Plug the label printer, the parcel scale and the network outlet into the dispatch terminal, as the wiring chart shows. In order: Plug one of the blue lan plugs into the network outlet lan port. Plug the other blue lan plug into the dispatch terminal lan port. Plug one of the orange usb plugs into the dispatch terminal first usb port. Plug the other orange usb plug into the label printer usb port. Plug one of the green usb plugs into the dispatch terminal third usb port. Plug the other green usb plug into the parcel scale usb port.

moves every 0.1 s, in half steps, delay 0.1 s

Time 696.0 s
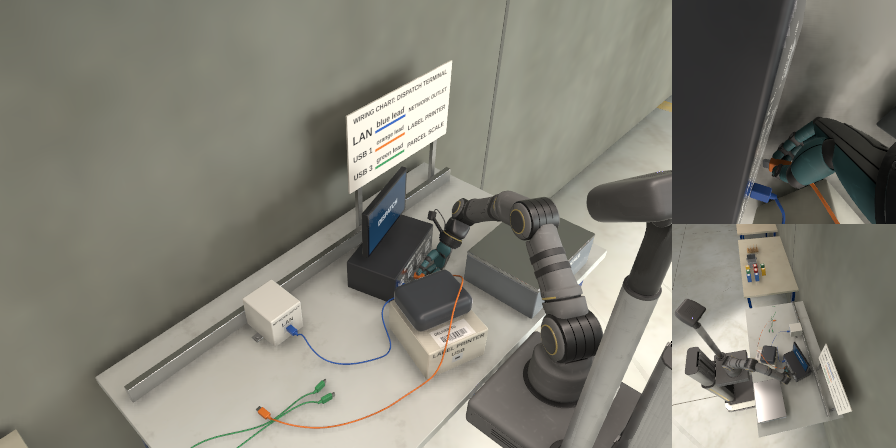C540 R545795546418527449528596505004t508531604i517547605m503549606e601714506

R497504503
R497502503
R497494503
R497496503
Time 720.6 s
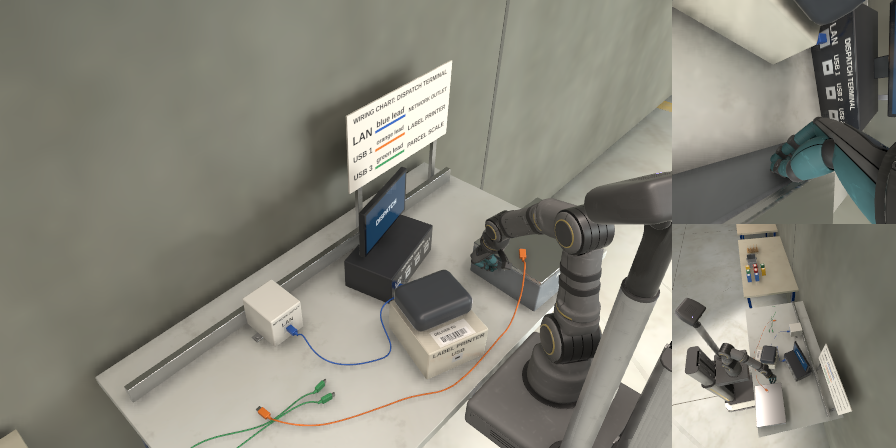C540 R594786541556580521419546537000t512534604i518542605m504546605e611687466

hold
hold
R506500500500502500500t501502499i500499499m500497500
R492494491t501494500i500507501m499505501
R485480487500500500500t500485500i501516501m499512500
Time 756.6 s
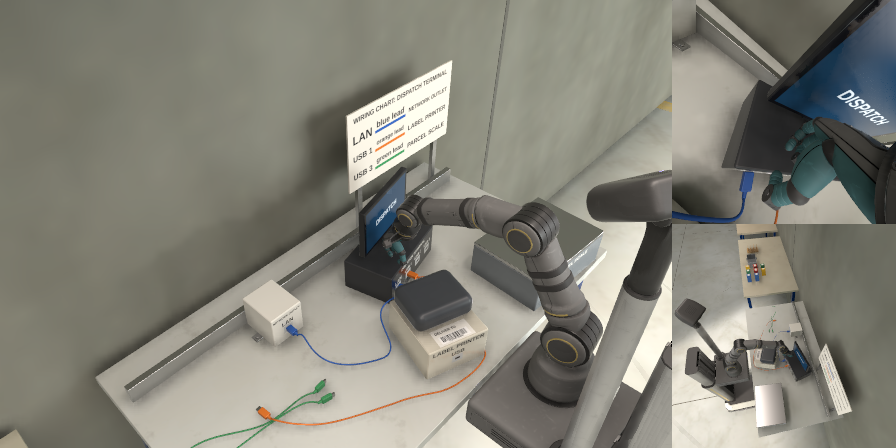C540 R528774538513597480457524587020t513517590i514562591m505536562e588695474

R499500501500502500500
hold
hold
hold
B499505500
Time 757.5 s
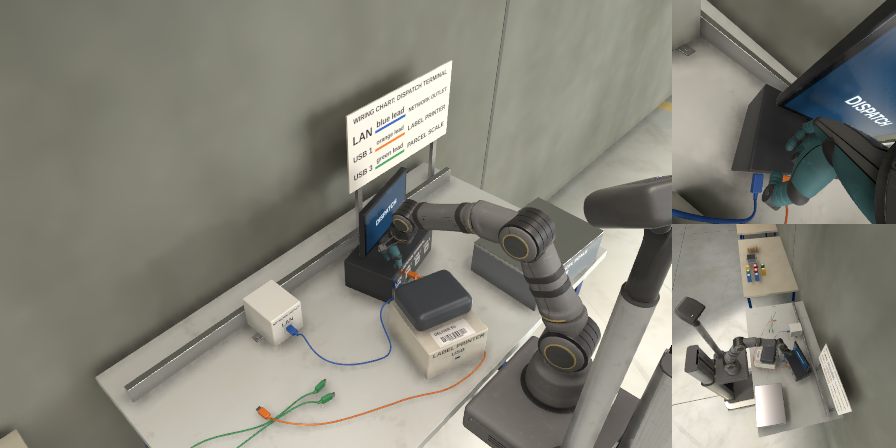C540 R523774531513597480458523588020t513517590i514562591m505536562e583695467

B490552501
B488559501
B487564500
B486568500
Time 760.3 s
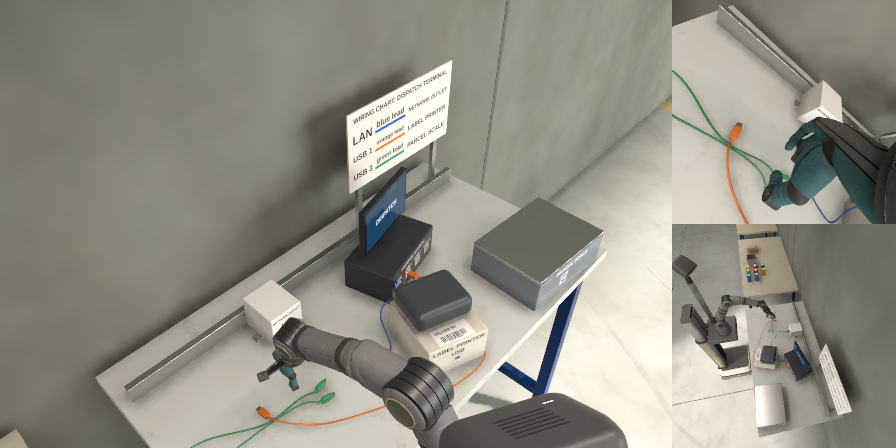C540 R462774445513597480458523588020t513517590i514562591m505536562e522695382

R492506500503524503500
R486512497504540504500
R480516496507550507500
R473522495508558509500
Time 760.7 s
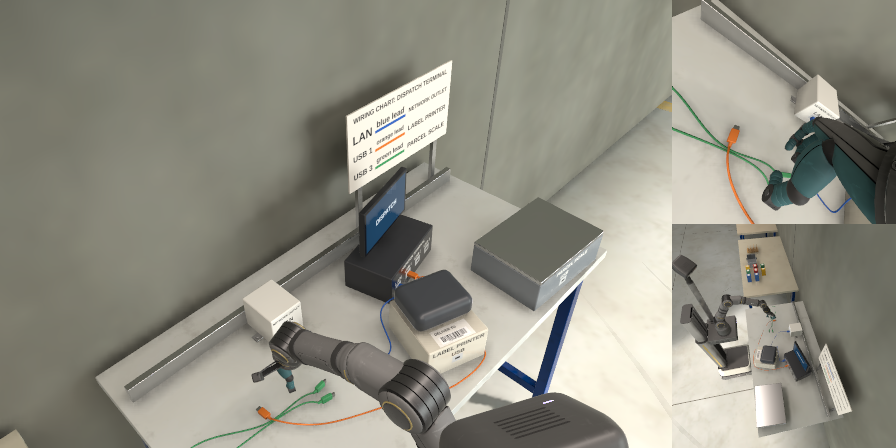C540 R460776444508598480473521594020t513517590i514562591m505536562e520696380

R469524493512562510500
R468526492514564512500
R468526492518562514500
R469528487521562516500
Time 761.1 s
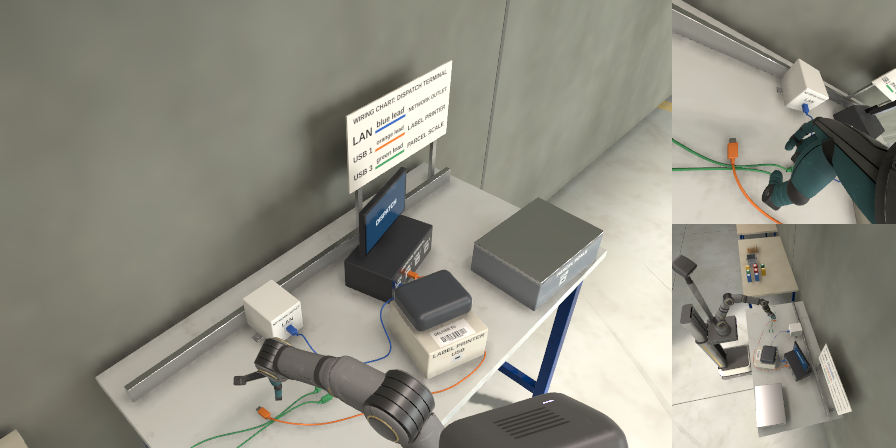C540 R455780443496599486504514599020t513517590i514562591m505536562e513699377

R471528486523562517500
R471530483525560518500
R474532483525560518500
R475534485525556521500
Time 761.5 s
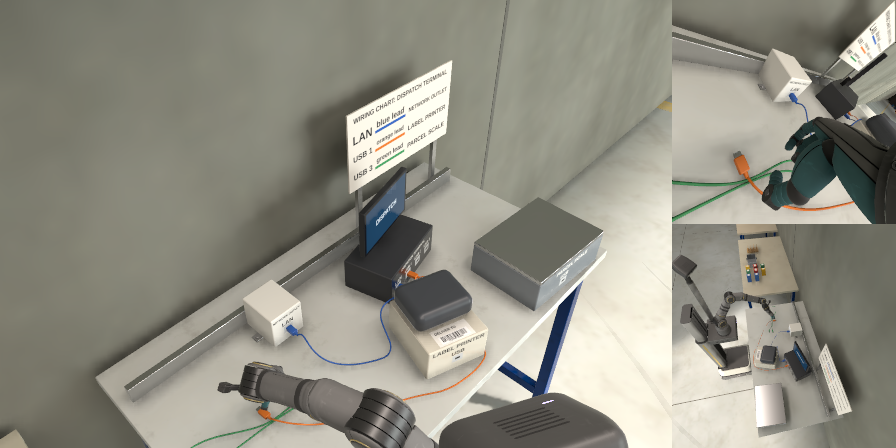C540 R450784441486599499532505595020t513517590i514562591m505536562e508702373

R479540484525554521500
R482546486520548519500
R486550488516542518500
R490554492511534515500
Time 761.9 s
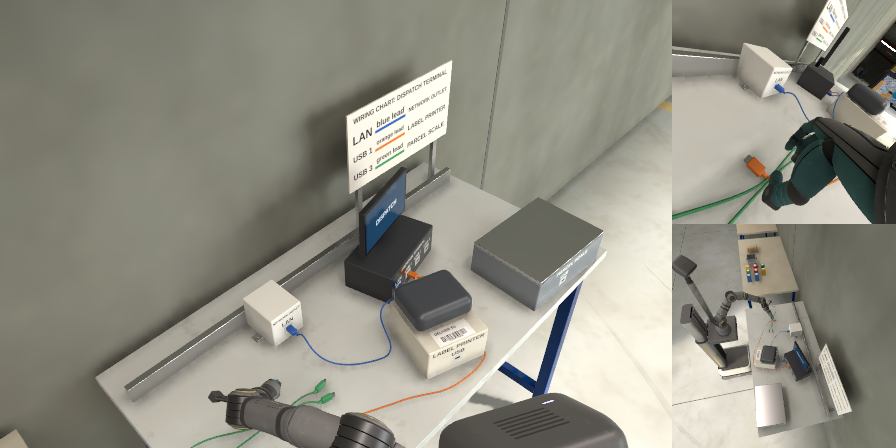C540 R446790439478596516557499582020t513517590i514562591m505536562e500708367

R495554494505524512500
R497540497504514507500
R499522499501508504500
hold
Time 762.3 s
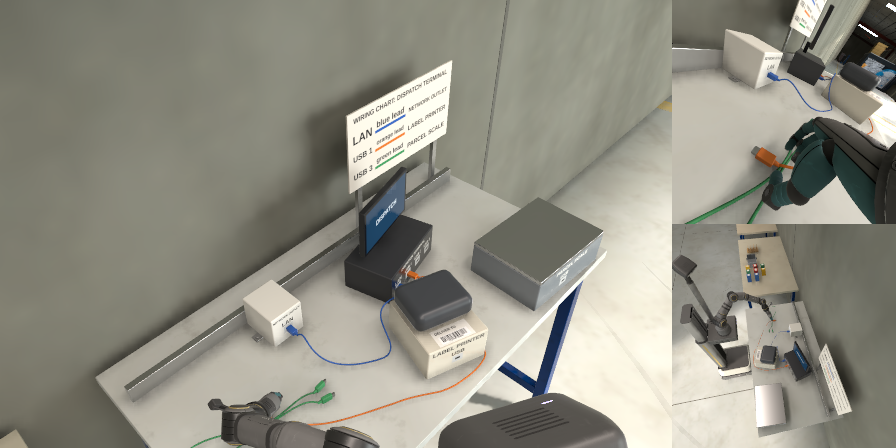C540 R445798438475594523567500574020t513517590i514562591m505536562e494715365

hold
hold
R504512516499496499500t500502500i500498500
R505524526499494499500t501504501i501496501
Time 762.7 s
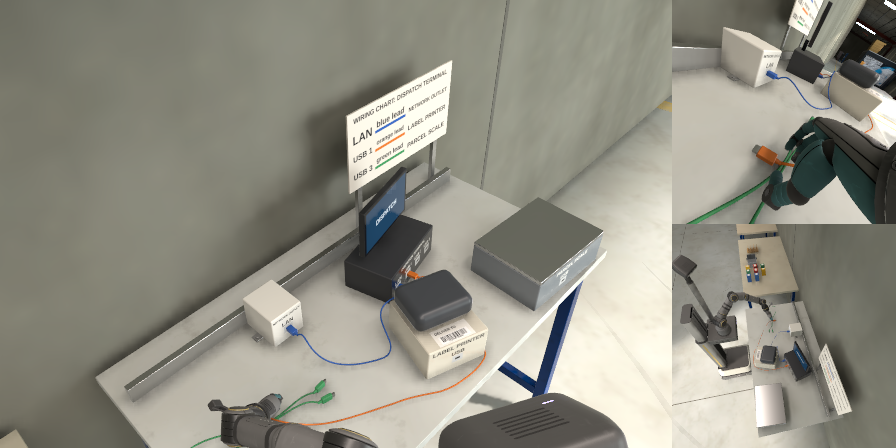C540 R445798439475594523568500573020t513517590i514562591m505536562e494715365

R501534534499492499500i501496501
R496538531t501504500i501495500
R493534522i500495500
R491526514t500502500i500495500
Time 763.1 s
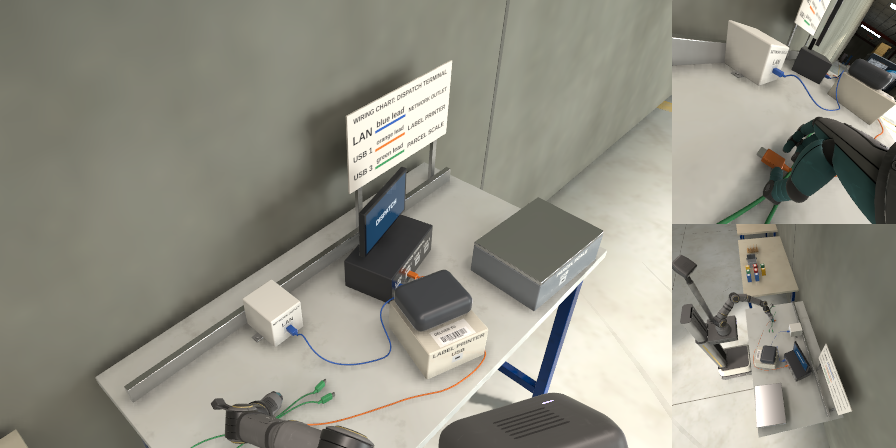C540 R445804443475594522565500576012t514521590i515556592m505536562e492719369

Rt500502500i500495500
R498506504t500503500i500495500
Ri501495500
Rt500501499i500498499
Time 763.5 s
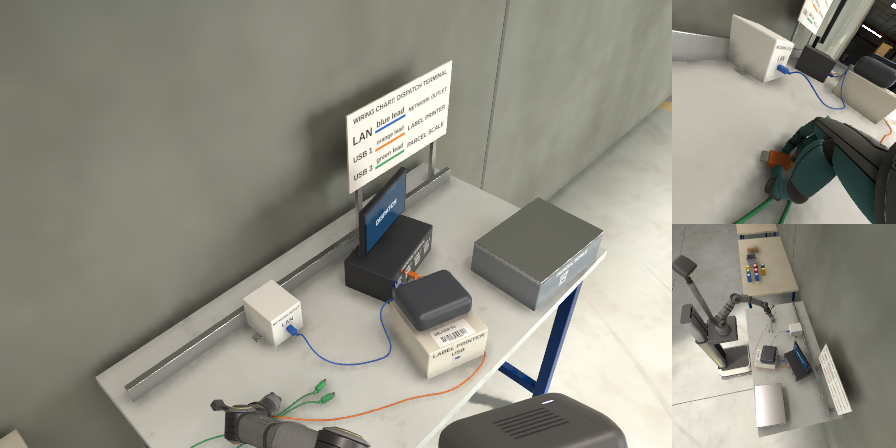C540 R444806444475594522565500576008t514523591i515551592m505536562e491720369

Rt500505497i501494496m500500498
Rt501510495i502491494m500500497
Rt501510495i502490494
Rt501511496i502489495m500500497
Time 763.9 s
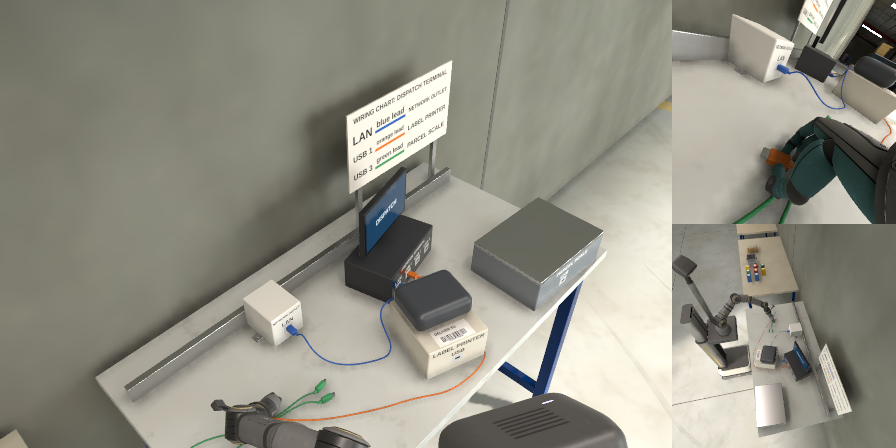C540 R444806444475594522565500576006t515525590i515551591m505536559e491720369

hold
Rm500500497
Ri502489494
hold
R501496501t501514493i503486492m500500498
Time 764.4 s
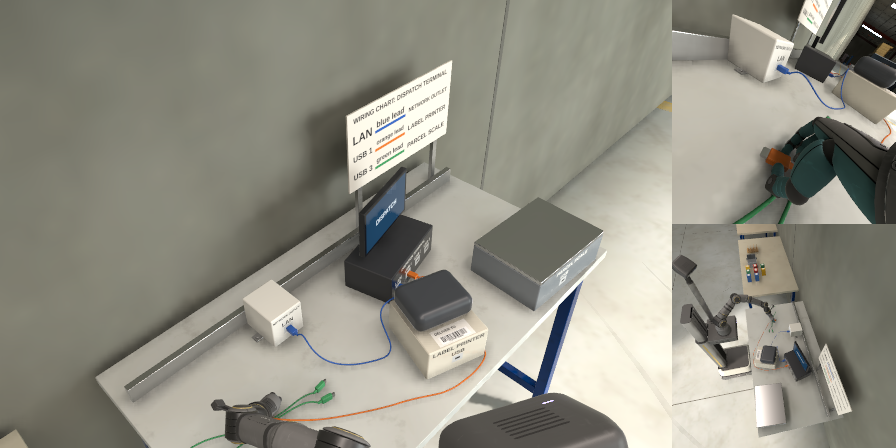C540 R444806444475594522565500576006t515525590i515550592m505536556e491720369

R505478509t502521488i505480486
R516456521500504500500t502523486i505479484m500501498
R536434545500506500500t502524485i505477483
R556424570500510497500m500501499
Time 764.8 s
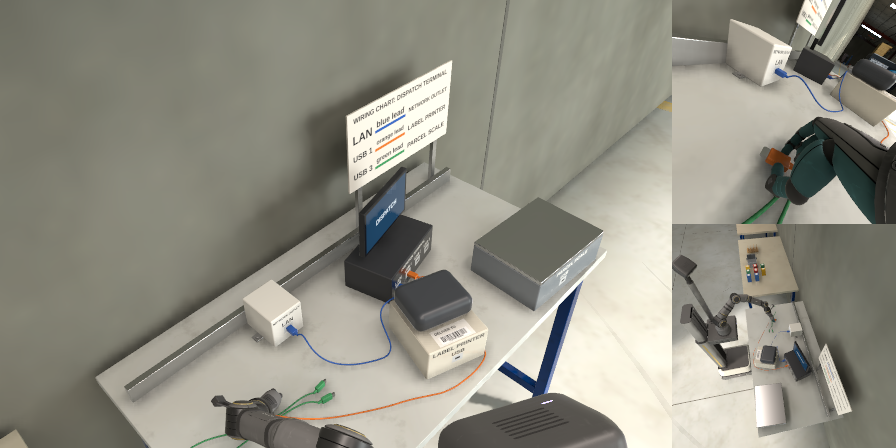C540 R446801446475594522566500575006t515525591i515550592m505537554e493718370

R576422595499512496500
R591426612499516496500t502524484i505477482
R601432622500516494500
R606436625502516496500
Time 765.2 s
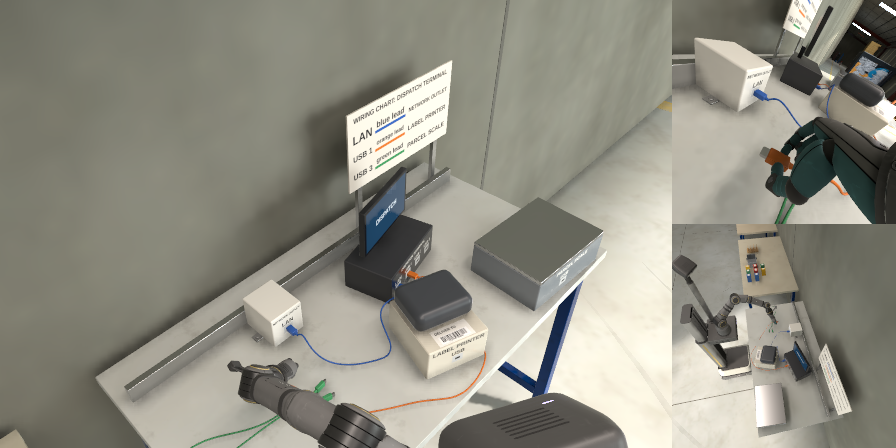C540 R456790460478595523571499571006t515525591i515550593m505538553e497713375

R611440624502516496500
R612442622502516496500
R615442620504514496500
R618444617504514496500
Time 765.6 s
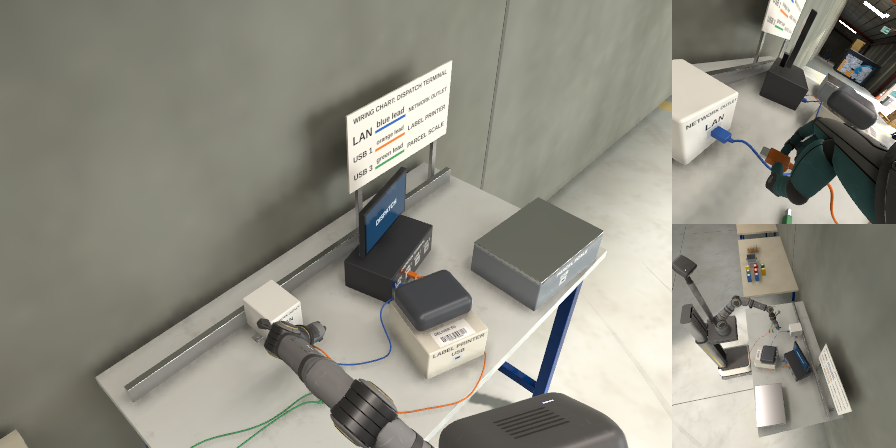C540 R475780481483595526577496564006t516526591i515550593m505538553e503712387

R622444613506514497500
R625446610506514497500
R630448606509514498500
R633450604510512496500
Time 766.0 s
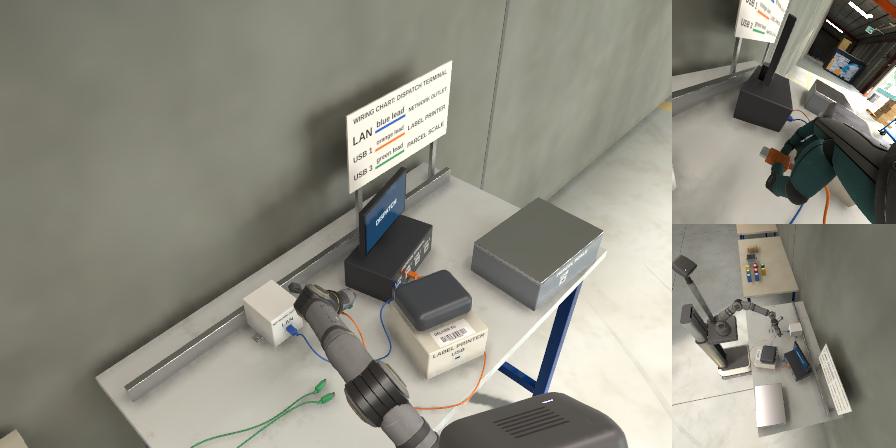C540 R492773497486595529581494558006t516526591i515550593m505538553e507712394

R639454598511512498500
R642458595511512498500
R646462589511514498500
R648468584513514496500
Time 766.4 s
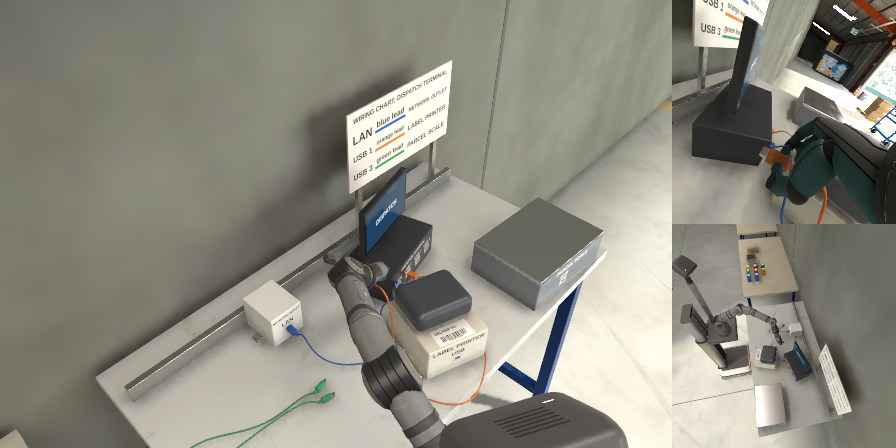C540 R513766513489593535585490552006t516526591i515550593m505538553e515715403

R654474579513514496500
R657480573512512495500
R663486562510514496500
R665490550510514496500
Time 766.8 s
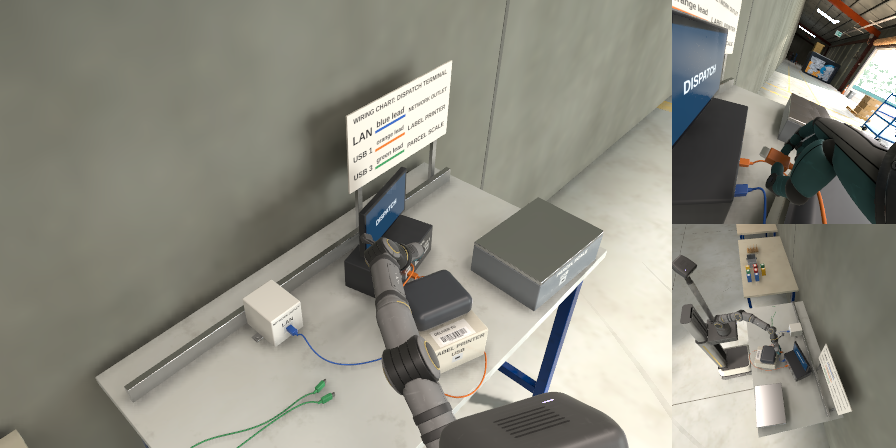C540 R537762525494591541588485545006t516526591i515550593m505538553e524719413

R669496530510514496500
R670504507507514496500
R664512475503514497500
R653520442500514500500
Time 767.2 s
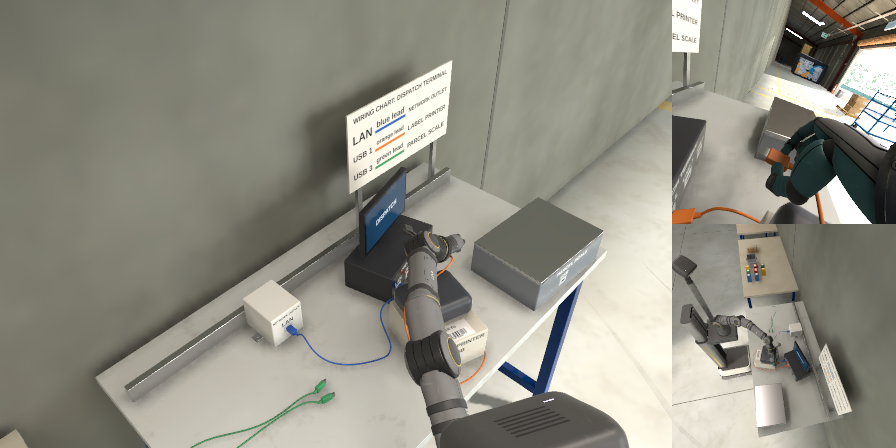C540 R567762529500589545591482537006t516526591i515550593m505538553e536722418

R632526407496514501500
R609534379493512504500e504416442
R578542358490510504500e496414430
R551550345487508507500e491418425
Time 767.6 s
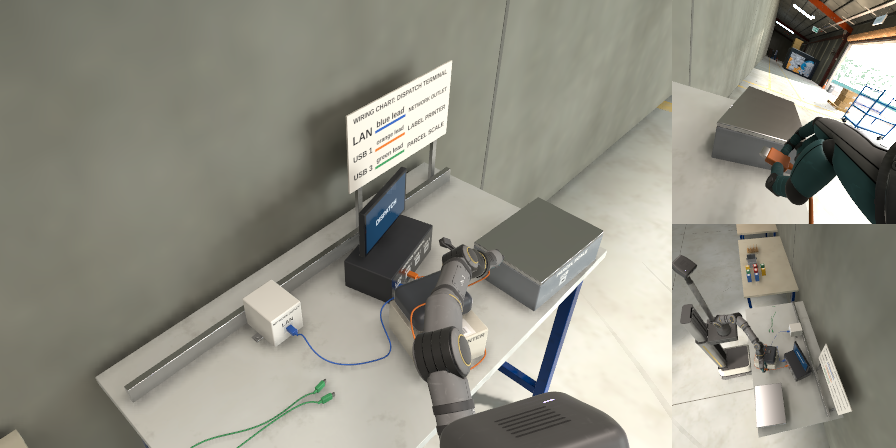C540 R586766514501590543594484531006t516525591i515550593m505538553e537710411

R521558340488504508500
R496564338487504509500
R470568343488500511500
R451572349488500511500
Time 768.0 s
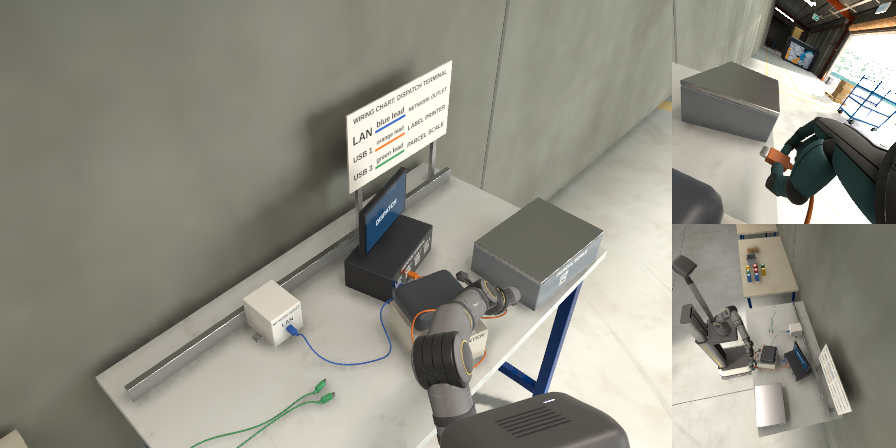C540 R587776489498593538595489530006t516526591i515550593m505538553e533700398

R435574361490498512500
R425576376491498511500
R419574400494498511500
R421570426494498508500
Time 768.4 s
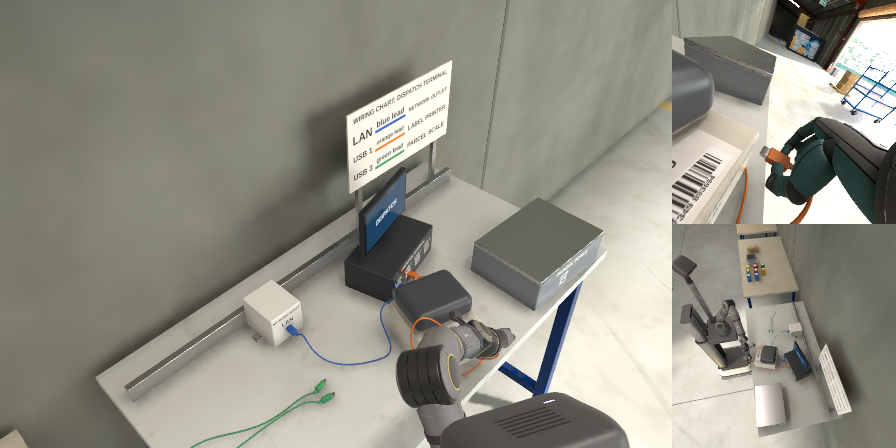C540 R577787468492594534595497532006t516526591i515550593m505538553e525697389

R434562460t501524484i505477480m500500499
R448550488497500506500
R467534503
R481518506
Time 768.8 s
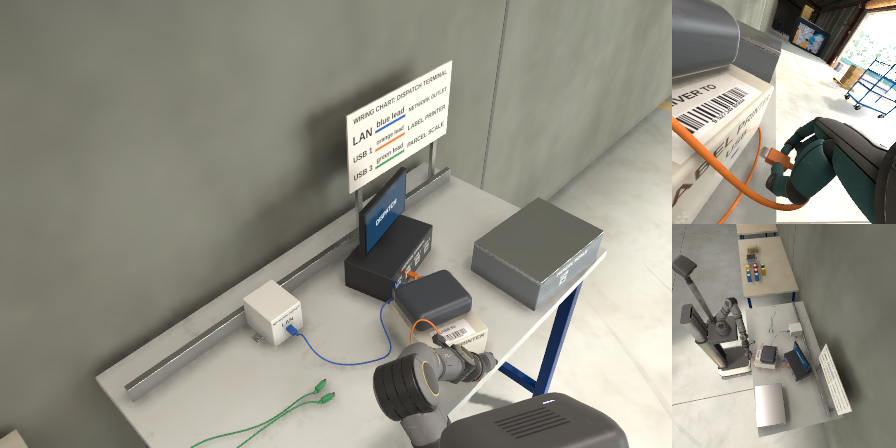C540 R568796463489594532595500532006t515526591i516550593m505538552e518700388

hold
hold
hold
hold
R494500505499506499500
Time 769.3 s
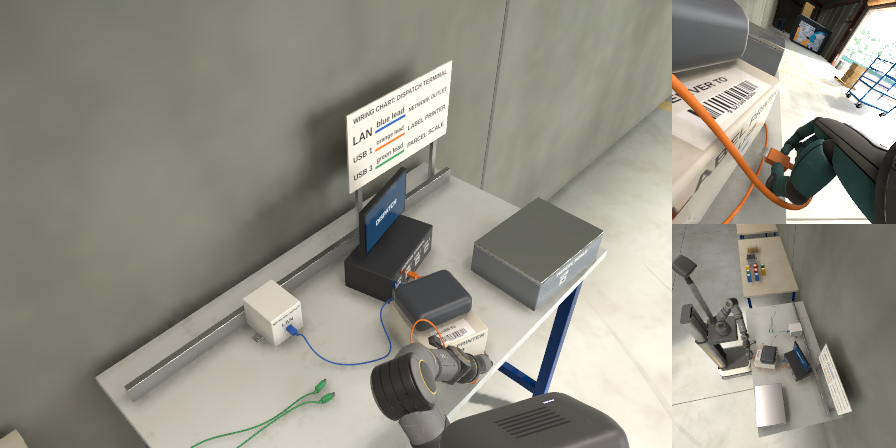C540 R567797464489594532595501532006t515526591i516550593m505538552e518701389

R488500511499510499500
R481500515499516499500
R479500516499516499500
R484502515500514500500
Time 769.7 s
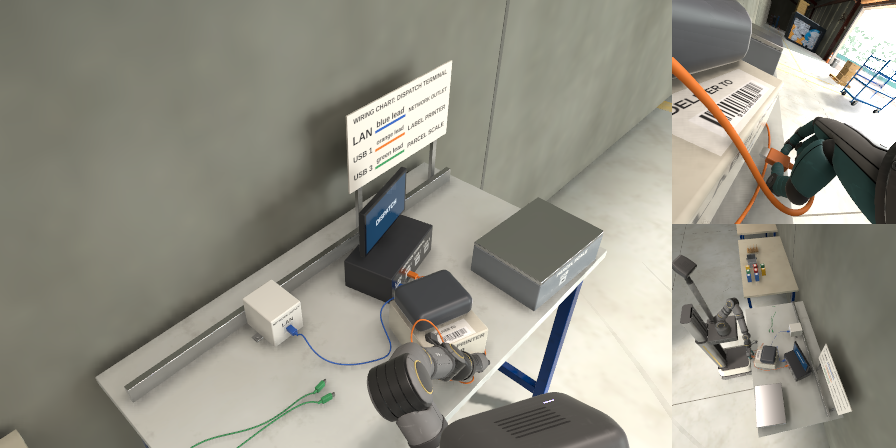C540 R565797465491594532597500525006t515526591i516550593m505538552e516702389

R488504514
R492498510
R495494507
R498498504
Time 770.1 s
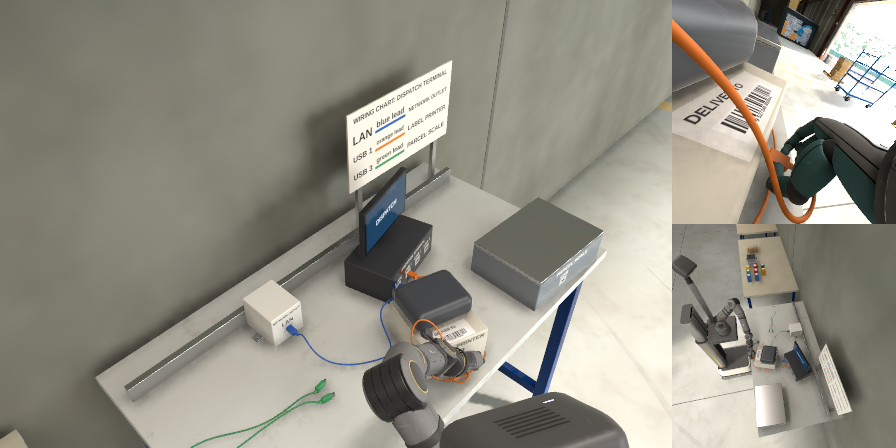C540 R563797467493594533598500522006t515526591i516550593m505538552e515703390

R500506503
R500502503
R498496504
R498498504
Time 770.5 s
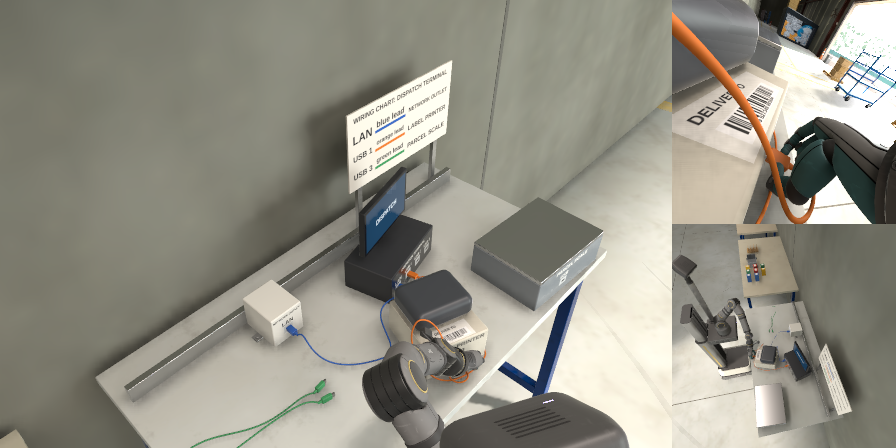C540 R563797467493594533598500522006t515526591i516550593m505538552e515704390

R498504504
R496502504
R493496504
R491496502500496500500
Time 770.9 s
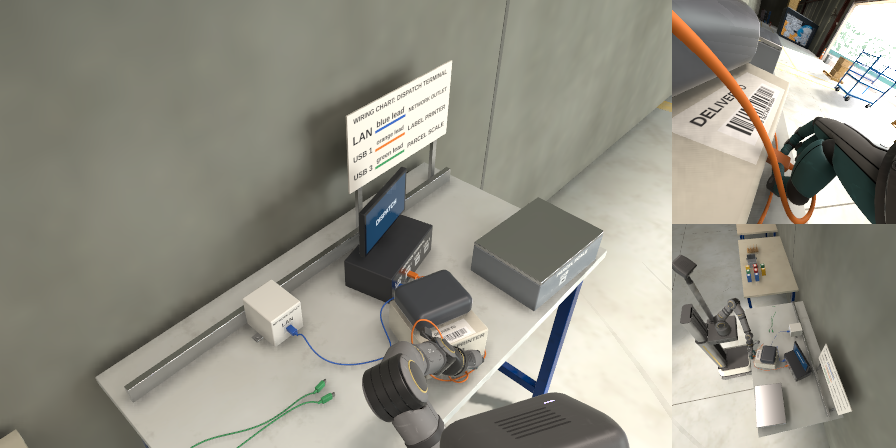C540 R563797468493594533598500522006t515526591i516550593m505538552e515704390

R491500502500494500500
R494502505500486500500
R495500507500480500500
R501500510500476500500
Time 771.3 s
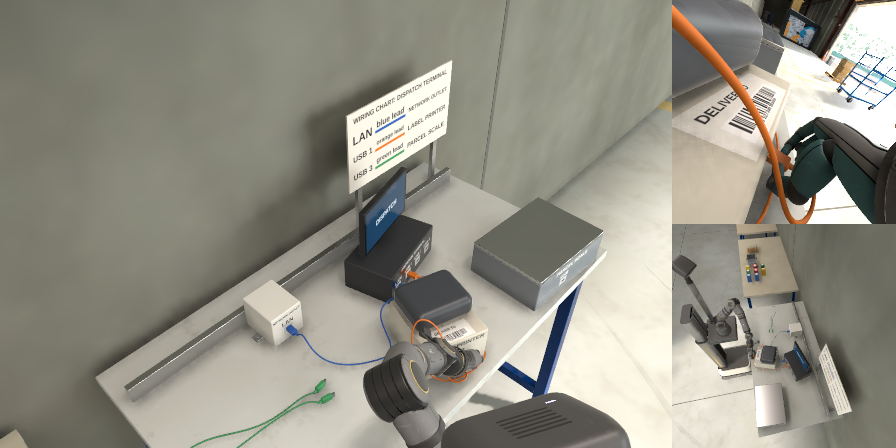C540 R563797468491594532596500527006t515526591i515550593m505538552e515703390

R504498510500476500500
R501500510500486500500
R497500508500496500500
R494500505500502500500
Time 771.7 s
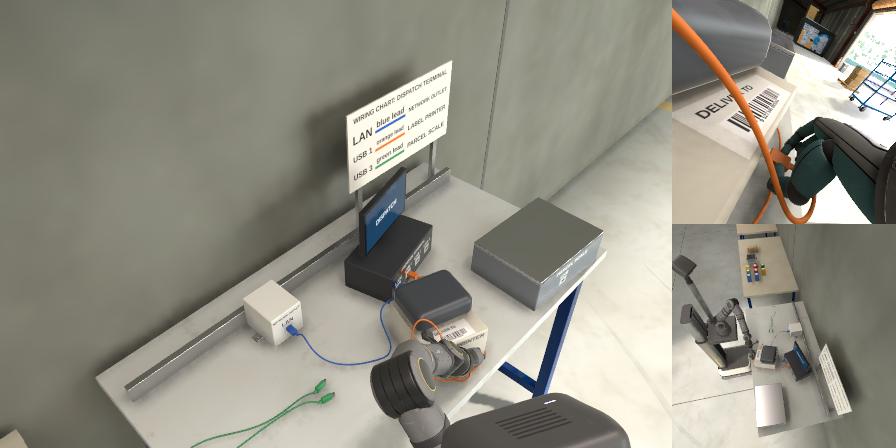C540 R563797469488594531594500535006t514526591i515550593m505538552e518702391

hold
hold
hold
R494500508500500500500
R495500510500502500500
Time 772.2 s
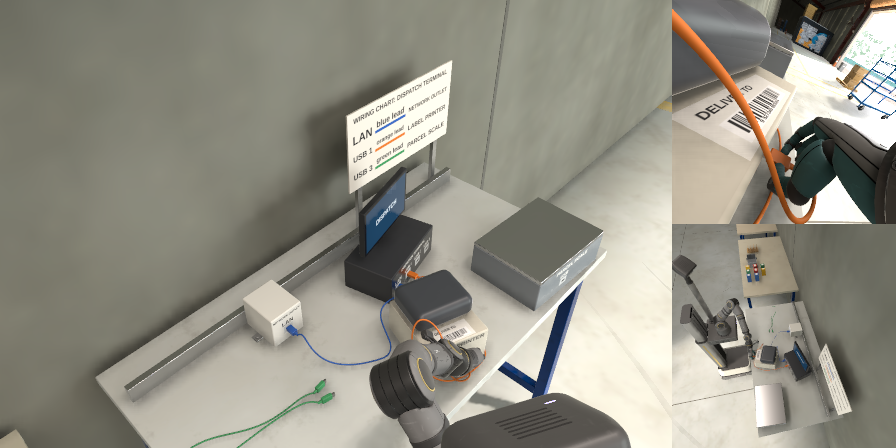C540 R563797469489594531594500533006t514526591i515550593m505538552e517702391

R492500512
R491500514500504500500
R491500517
R491500517500504500500
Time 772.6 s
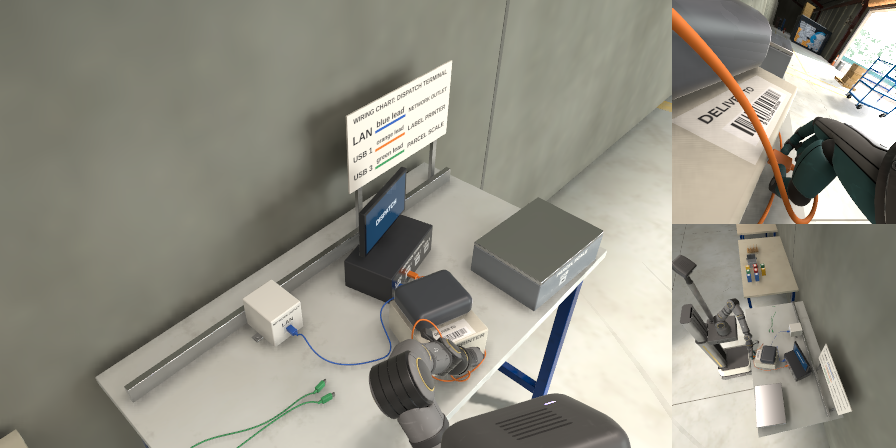C540 R563797469489594532595500532005t512526591i515550593m505538552e517702391

R489500518
R488500519500504500500
R489500518
R489502518
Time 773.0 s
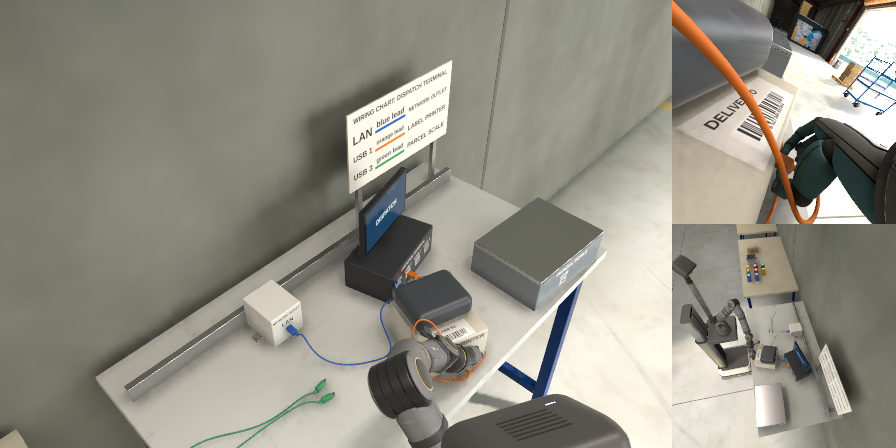C540 R563797470490594532596500529005t509527591i516551593m505538552e516703392

Rt508525483i505475480
hold
R492500512
hold
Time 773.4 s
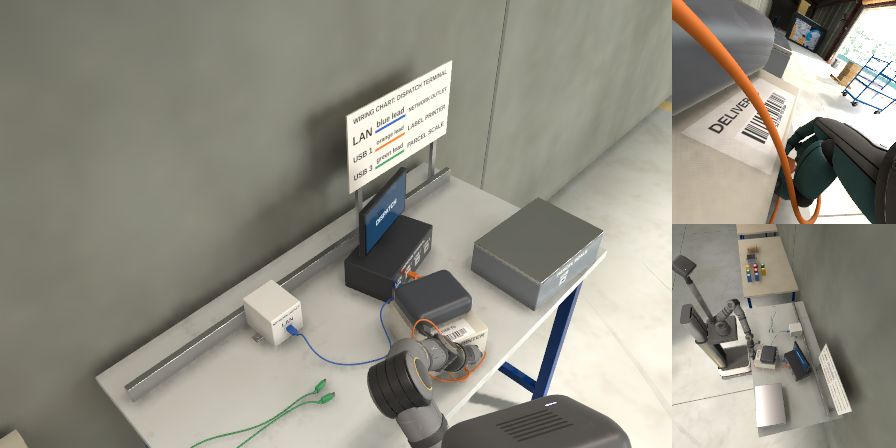C540 R562797471490594532596500528005t508527590i515551593m505538552e516704392

hold
hold
R491502514500506500500
R489502515500512500500
R488500516500516500500
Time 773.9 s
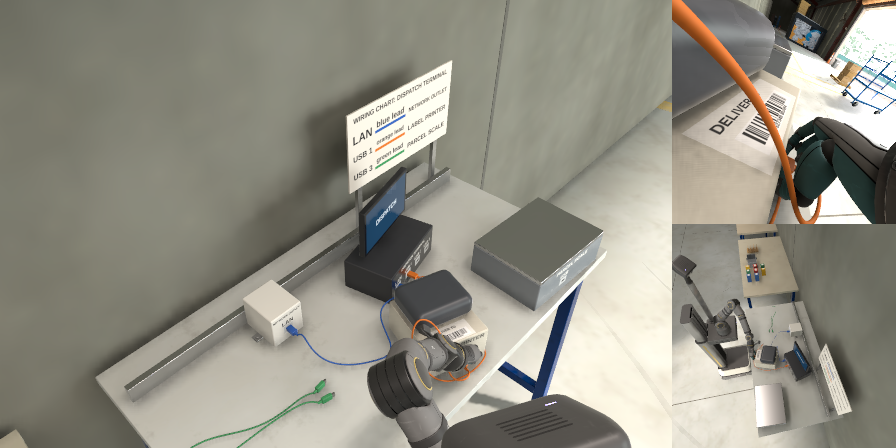C540 R562797471491594532596500527005t508527590i515551593m505538552e516704392

R488500516500516500500
hold
R491502517500508500500
hold
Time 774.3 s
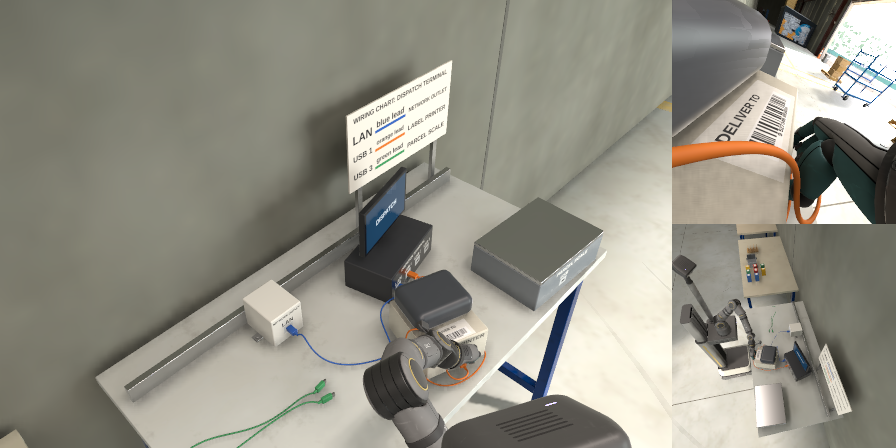C540 R562797472494594532598500520004t507527590i515551593m505538552e515705393

hold
hold
hold
R499502501501486501500
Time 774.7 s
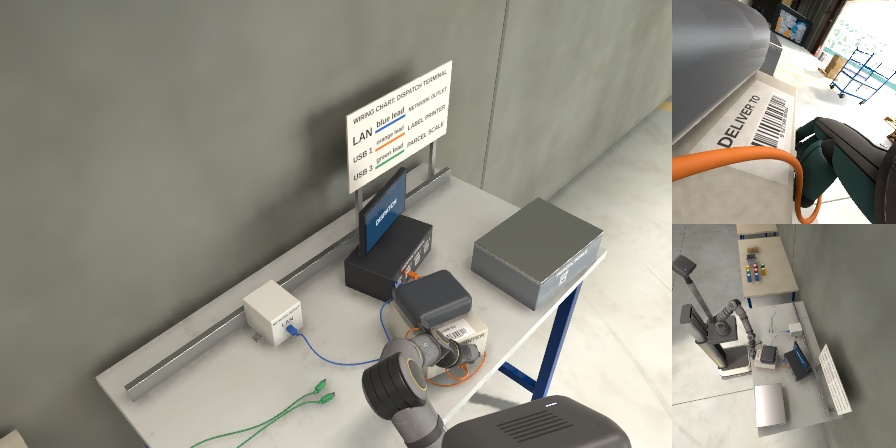C540 R562797472495594532598500517004t506527590i515551593m505538552e514706393

R503502492501476501500
R505502490500476500500
R505502490
hold
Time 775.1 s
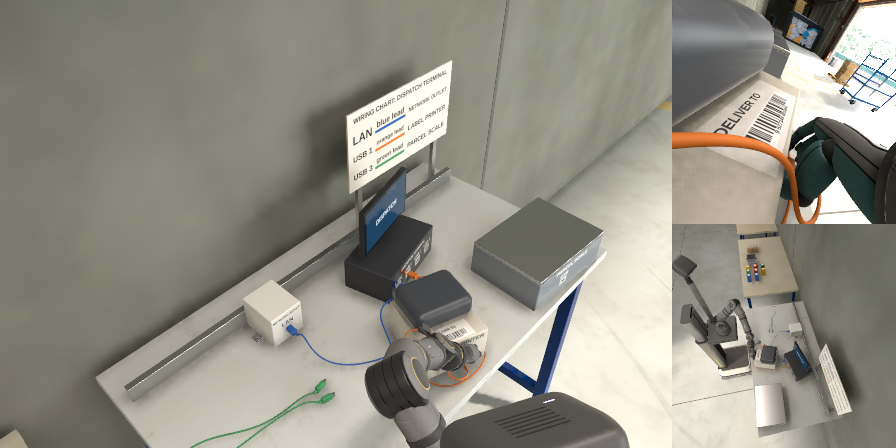C540 R562797471491594532596500528005t509527591i516551593m505538552e516703392

R503502494500498500500
hold
hold
hold
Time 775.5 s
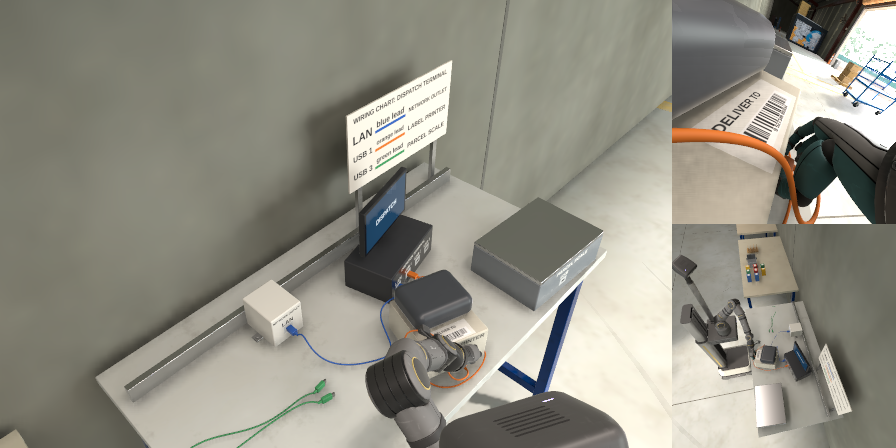C540 R562797471490594533596500529005t510527591i516550593m505538552e516703392

R502502496t508525484i505475480
Rt507518490i503481486m500500502
R500500497t505504498i500498495m500500505
R502496496t503493499i498511498m500499508
R503486494t503489500i498513498m500499507
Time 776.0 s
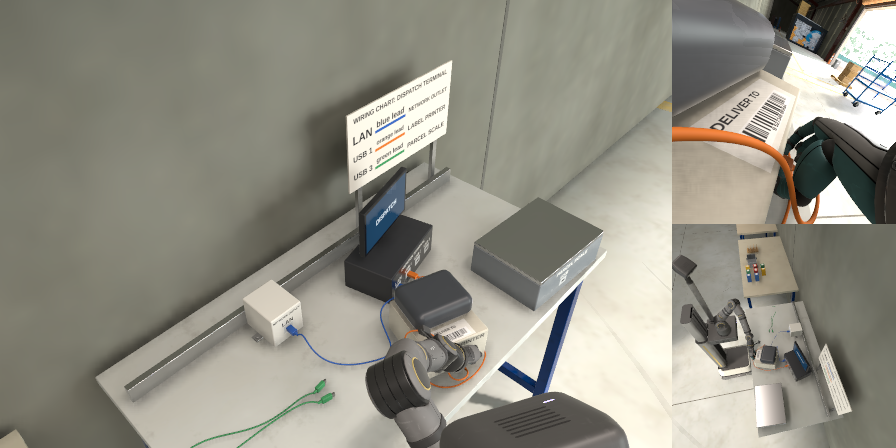C540 R562797471490594532596500529005t511526591i516551593m505537554e516703392

R503474492t502489500i498513500m500500505
R503464489t501494500i499505500m500500503
R503456486t500498500e523468466
R505436485i500499500e535460455
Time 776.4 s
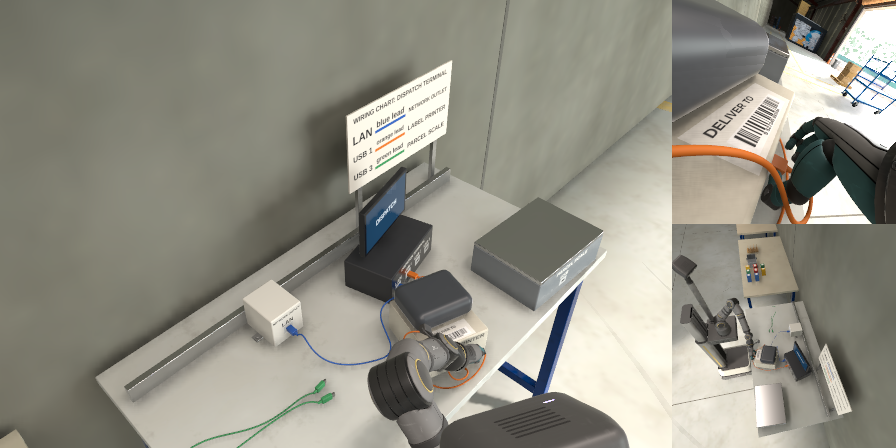C540 R562794469490594532596500529022t514516590i514564591m505537562e517701389

R505418485e545452443
R502400487
R496392487
R485396484499504496500
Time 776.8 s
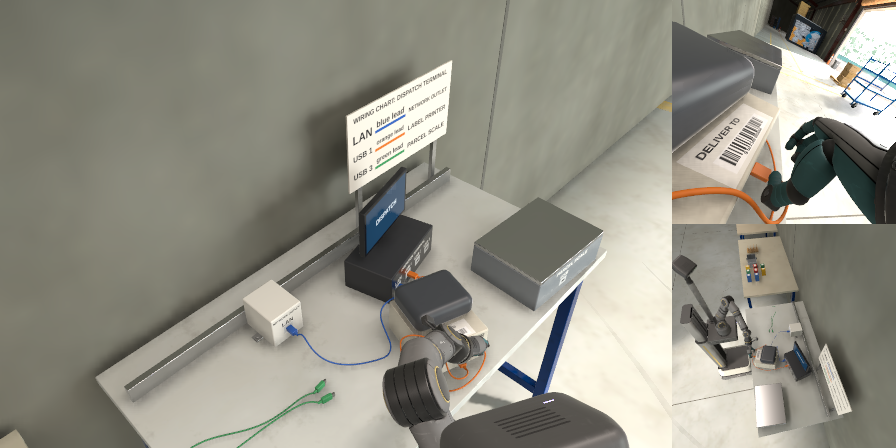C540 R563783467490594533596500529022t514515590i514563591m505537563e523694381

R475410482497508494500
R477440483497508494500
hold
hold
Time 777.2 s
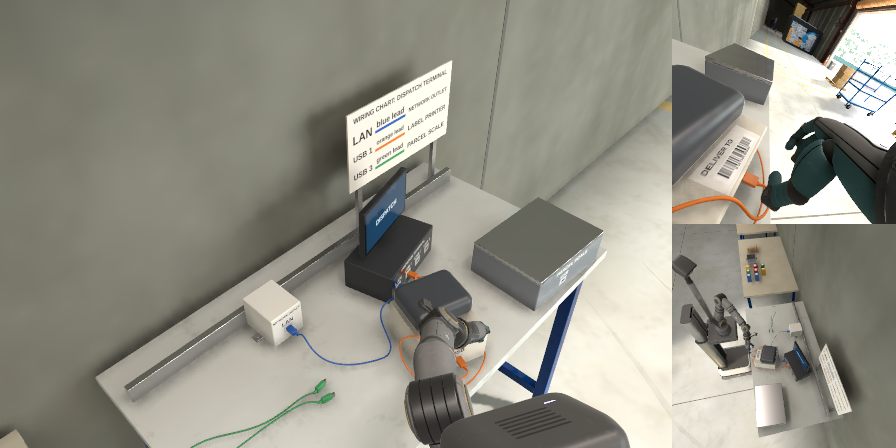C540 R561768464493594532596498526022t514515590i514563591m505537563e529689371

hold
R499498501
hold
Ri500500501
Rt500499503i500503505m500500503
Rt500492510i500511511m499504518
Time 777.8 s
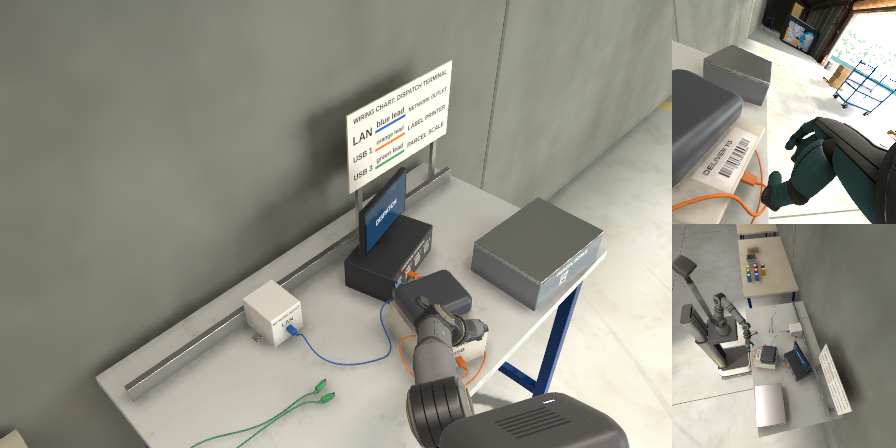C540 R560766464494595532597497525022t514515590i514563591m505537563e529689370

Rt502482513i502520512m498524536
Rt500478510i503521507m498544537
Rt500482503i504513502m499544523
Rt498490499i503506499m500532507
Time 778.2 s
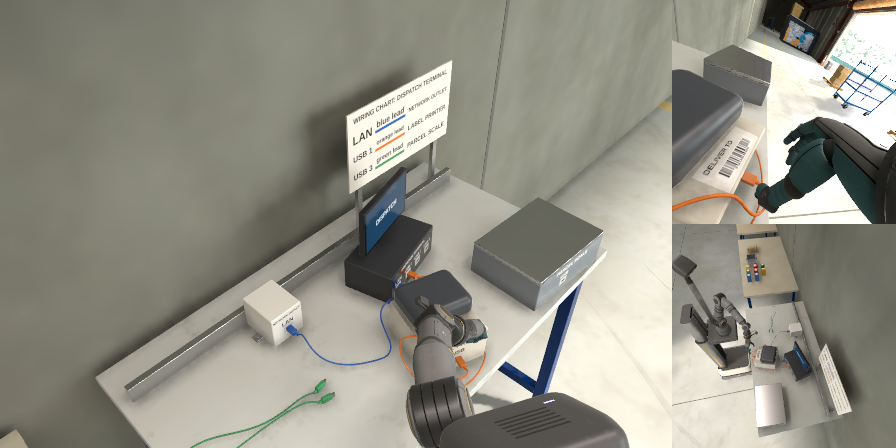C540 R560766464494595532597497525058t515499604i515584605m503556598e529689370

Ri502501500m500516501
hold
hold
R472480472499512487500t500507501i500494501m500498499
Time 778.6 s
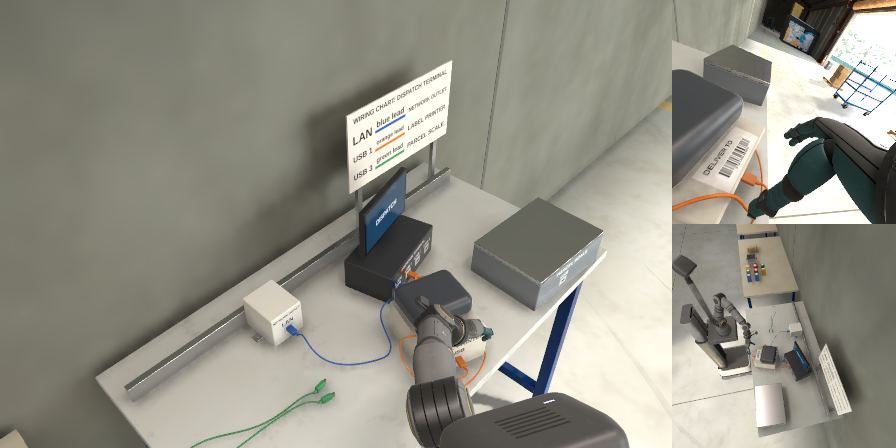C540 R560766464494595532597497525081t513490603i518589604m503589606e529689370

R443458441498524477500t500514502i500489501m500492500
R410444414497534470500t500517502i500486501m500489500
R395440401497536473500t500514501i500488500m500488500e436528415
R386448396495534477500t500511500i500489500m500488500e447530421
